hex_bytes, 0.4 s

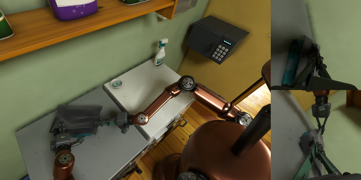R -172 758 313, -98 21 -4, -22 -96 15, 3. L -373 748 293, -44 39 81, 14 -86 49, 3. Camera 842, 5 80 60, 100 -7 0

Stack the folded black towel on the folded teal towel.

83A7E78027F97F57ADFFF7FF7DA7DA7ED8027B8FF8
